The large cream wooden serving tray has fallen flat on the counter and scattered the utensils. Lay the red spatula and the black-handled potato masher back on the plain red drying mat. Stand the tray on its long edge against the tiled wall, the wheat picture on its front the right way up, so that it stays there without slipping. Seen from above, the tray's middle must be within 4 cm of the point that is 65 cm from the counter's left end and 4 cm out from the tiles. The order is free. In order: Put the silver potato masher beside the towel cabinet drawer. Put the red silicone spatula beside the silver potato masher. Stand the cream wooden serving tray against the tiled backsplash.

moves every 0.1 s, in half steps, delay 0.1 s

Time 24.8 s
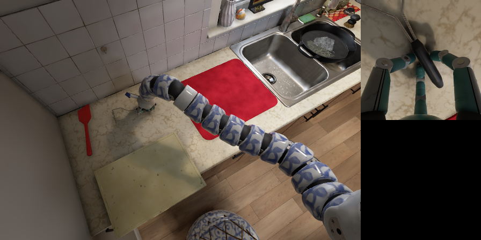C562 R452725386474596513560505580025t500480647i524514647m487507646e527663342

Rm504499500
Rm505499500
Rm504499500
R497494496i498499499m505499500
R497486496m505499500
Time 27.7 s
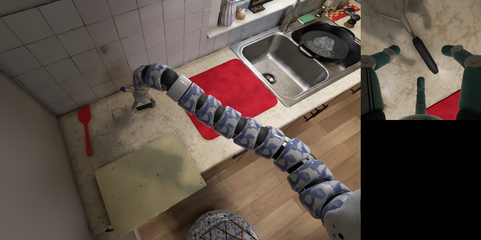C562 R452714386483598511561502579084t500450647i543525647m457525647e521651345

R498502498498500490500
R498502498498500490500
R498502500498500490500
R496502499498500490500
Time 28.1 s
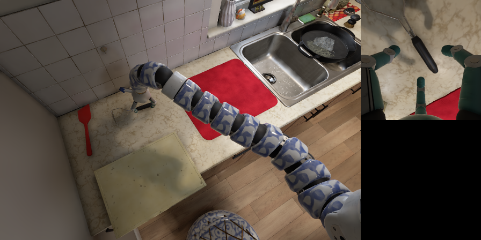C562 R451715386489599509561500579084t500450647i543525647m457525647e517647346

R496502501498502490500
R496500499499502492500
hold
R499500496499500494500
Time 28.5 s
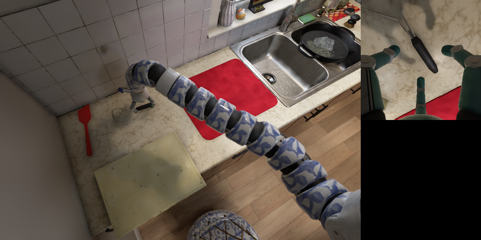C562 R451716387493599508561498579084t500450647i543525647m457525647e512641346

hold
hold
hold
hold
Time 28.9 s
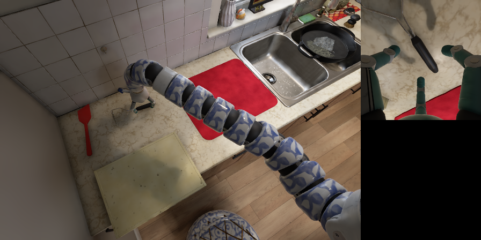C562 R451716387496600508561497579084t500450647i543525647m457525647e510639346

R500506498t500502500i498499500m502499500
R500516498t500505500i496498500m504498500
R500530498i496498500
R500538498t500505500i496498500m504498500
R502542500t500505500i496498500m504497500
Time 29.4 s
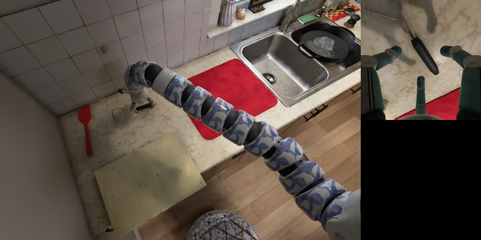C562 R451718387496600508561496579077t500454647i540523647m459524647e510640346

R502540500t500505500i496498500m505497500
R502532500t500506500i496497500m505497500
R500522500t500506500i496497500m505497500
R500512500t500506500i496497500m505497500
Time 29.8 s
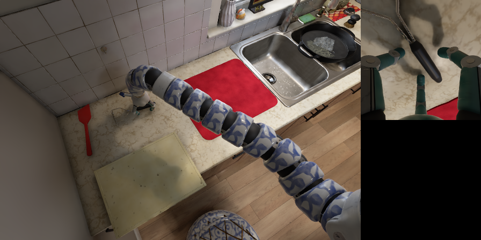C562 R451724387496600508561496579067t500459647i537521647m464521647e509644346

R498508498t500506500i496498500m505498500
R496508499500498502500t500506500i495498500m505498500
Rt500506500i495498500
R496508501t500506500i496498500
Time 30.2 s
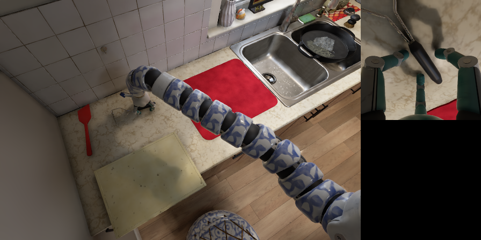C562 R451725387497600507561496579055t500468647i531518647m466519646e508644346

Rt500506499i496497500
Rt500506499i496497500m500501500
R496508501t500505500i496497500
Rt500504500i496498500
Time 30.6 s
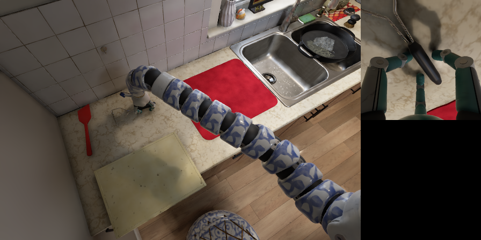C562 R451726387497600507561496579046t500475646i526515647m467518646e508644346

Rt500504500i496498500m499502501
Rt500504500i496498500
R498508502t500499500i496498500
Rt500502499i496498498m503500500
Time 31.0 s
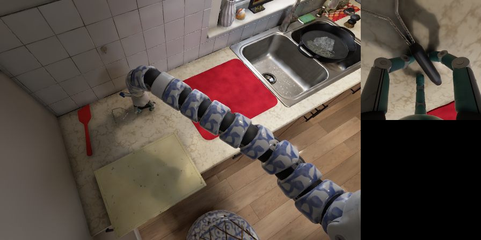C562 R451726388496600507561496579041t500480647i522513647m465518645e507644346

Rt500507497i491494496m510496499
Rt500512495i486492493m517494497
R498506498t500512495i486491493m517493497
Rt500511496i486489493m511495498
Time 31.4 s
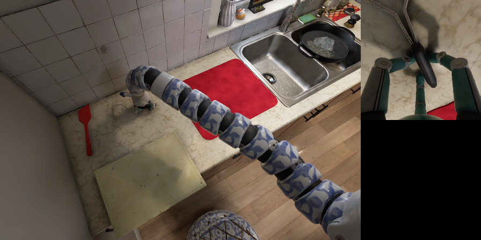C562 R451726388496600507561497579032t500483645i519512646m471515644e507645346

Ri485486492m505499500
Ri486485492m503502500
hold
Ri488484492m503503500
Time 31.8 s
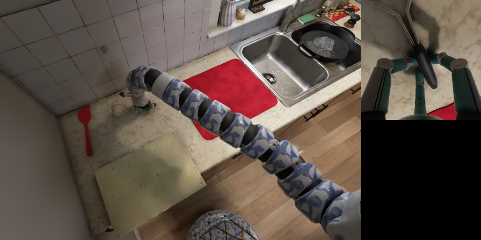C562 R450726388495600507561497579025t500485644i518514646m478510644e508645346

hold
R502500498i488482492
R502496498
R499486496
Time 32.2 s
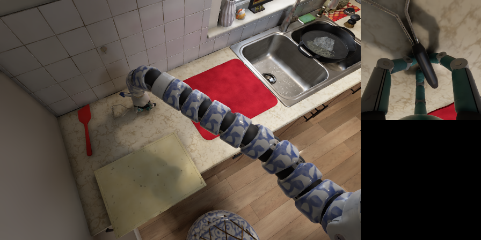C562 R450726388495600507561497579025t500485645i519513646m478511644e508645346

R499470496
R499452494t501510495i486483490m501503499
R501440496
R501440496
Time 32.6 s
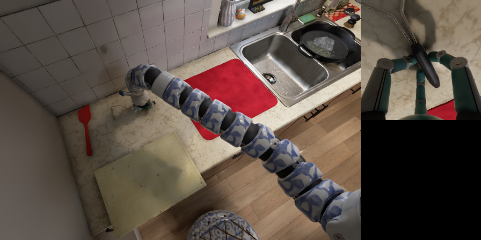C562 R450723388495600508561497579026t500484645i521511646m479512644e508643346

R501450496t501510496i486485491m500502501
R499466496t501509496m499502501
Rt501510495i485485491
R498490498t501511494m500501500
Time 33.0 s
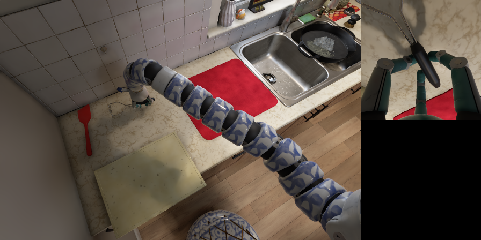C562 R450715388495600508561497579027t500484645i521510646m478513644e509639346

Rt501511495
Rt501510495
Rt501509496i485486491
R502498498t501510495
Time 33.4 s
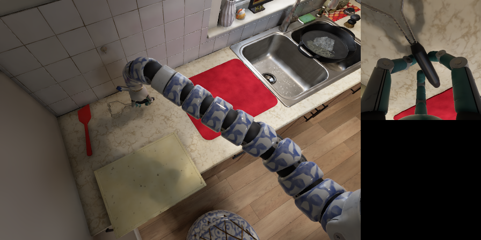C562 R450714388496600508561497579027t500485645i521510646m477514644e509638346

R511498506t501510495
R525498516t501510495i485486490m500499500
R548496537t501510495
R569496554t501510495
R590496573t501509496m501501500
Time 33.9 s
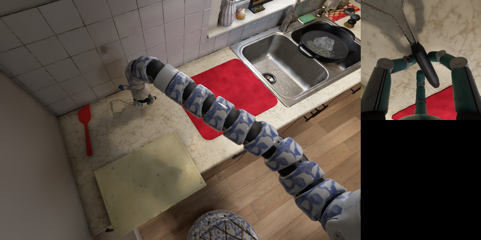C562 R453714390496600508561497579027t500484645i521510646m477513644e512639348

R606500581t501509496e582506558
R614502581t501510495
R620498582t501510495
R623498578t501510495
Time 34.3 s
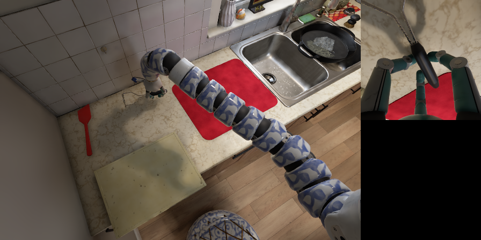C562 R466713401495600508561497579027t500484645i521510646m477512644e524641356

R623498574t501510495
R625498572t501510495e592518546
R626498567t501510495e592516542
R629496563t501510495e596512542
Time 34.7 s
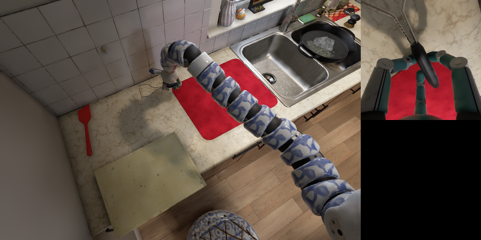C562 R489714416495600508561497579027t500484645i521510646m477513644e540645364

R631496561t501510495m500501500
R634498556t501510495
R633498550t501510495i486486491
R635498548t501510495
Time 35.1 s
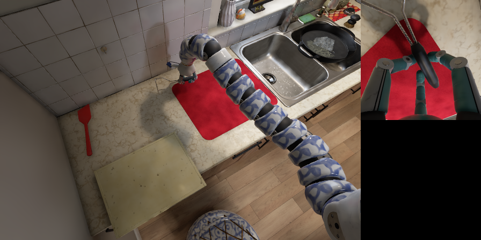C562 R510713427495600508561497579028t500484645i520510646m476513644e556648370

R637494545t501510495e591518524
R640496541t501510495e593516522
R641500535t501510495e596512519
R640500531t501510495
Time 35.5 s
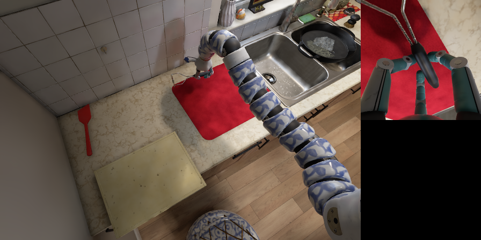C562 R533713435495600508561497579028t500484645i520510646m476513644e571652374

R636500527t501510495
R621508522t501510495m501500500e595498511
R600520517t501510495e593484512
R570534509t501510495e583470511
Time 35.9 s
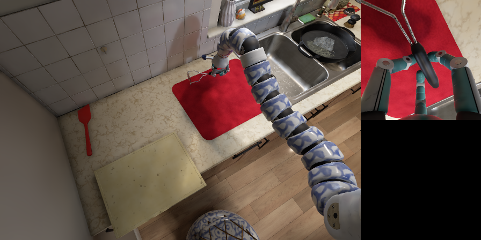C562 R555714440495600508561497579028t500484645i520510646m476513644e586655376

R541542502t501511495e560470509
R520542497t501511495e539478506
R507534495t501511495e523484506
R503524495t501511495e510494500
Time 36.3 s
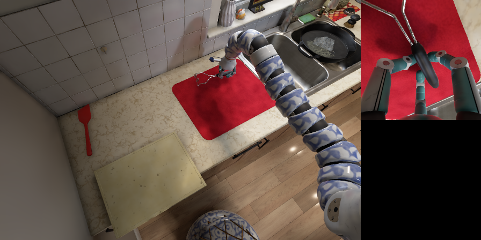C562 R564721442496600507561497580028t500484645i520510646m476512644e597650377

R501516496t501511495
Rt501511495
Rt501510495
Rt500512495i481491492m509496497
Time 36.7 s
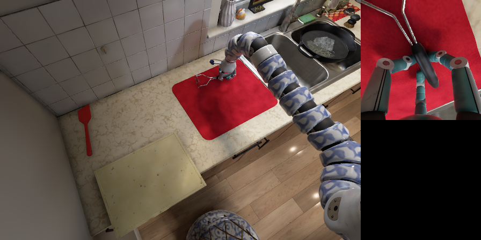C562 R565724442496600507561497579028t500484645i520510646m476512644e598649377

hold
hold
hold
hold
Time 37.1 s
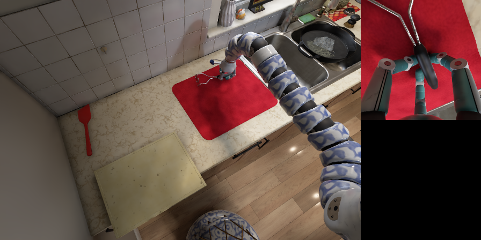C562 R565725442495600508561497579023t500487645i519514647m480509643e598649377

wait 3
R497496496t500505498i491493496m502500499
Rt500499500i499500500m500500501
Rt500498500i502501500m498501500
Rt500496500i503501500m496503500
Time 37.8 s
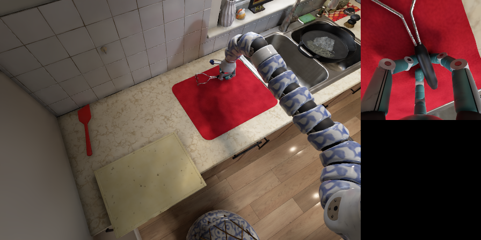C562 R565724442495600508561497579023t500487645i519516647m480508643e598649377

R498496498t500484500i509503499m490508501
Rt500479501i511503499m487511503
Rt500485501i507501499m490508503
R499494496t500494501m497503502
